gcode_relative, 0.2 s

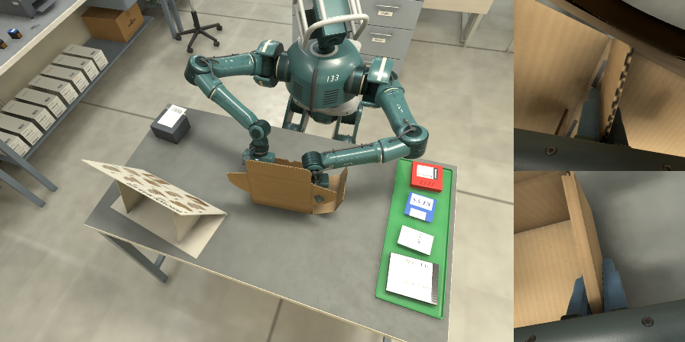R 481 -108 31, 45 4 -89, 10 -100 0, 9. L 473 97 15, 1 3 -100, 32 -95 -2, 3. Base. Camera 1046 217 1059, -49 -28 -83, -37 93 -9

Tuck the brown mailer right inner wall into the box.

T1 G91 G1 X0.3 Y0.1 Z-8.6 A0.0 B0.0 C0.0 S6.3
T2 G91 G1 X0.0 Y0.0 Z0.0 A0.0 B0.0 C0.0 S18.2
